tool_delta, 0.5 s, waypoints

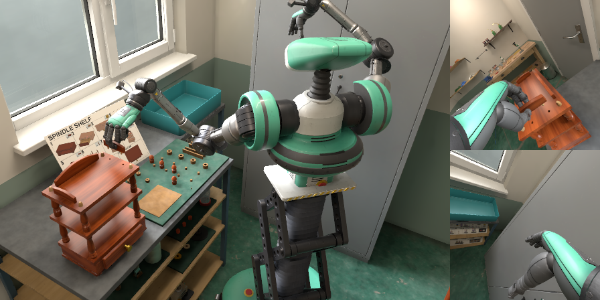R 335 542 1694, 0 100 0, -28 0 96, 96, tips 15 -12 123, 21 106 124, 4 106 125, -13 107 122, -28 104 102. L -344 726 1070, -14 97 -18, 53 22 82, 6, tips 17 -41 121, 23 -62 123, 4 -61 123, -10 -40 66, -22 -39 59. Base. Camera 1112, 2 57 82, 100 -3 0

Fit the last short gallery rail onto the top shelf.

R500500500500500500500 L497503526500500500494t501492497i499504498m500503499r500500500l501500500 B500500500
